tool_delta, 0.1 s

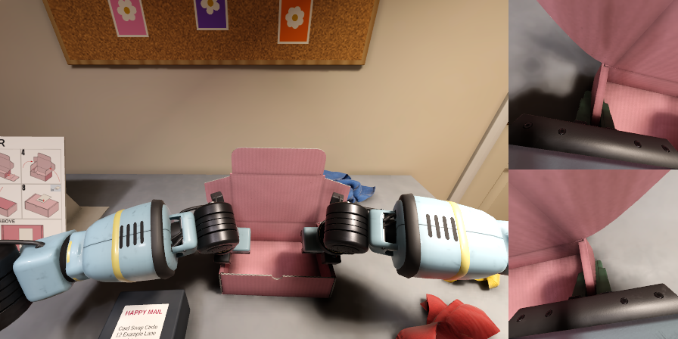R 162 464 378, 2 87 50, 100 -1 -4, 10. L -63 463 380, 1 86 51, 100 1 -3, 10. Base. Head 0 31. Camera 484, 0 52 85, 100 0 0

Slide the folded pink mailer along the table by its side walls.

R492500519499503500499 L495499511501502500499 B500500500
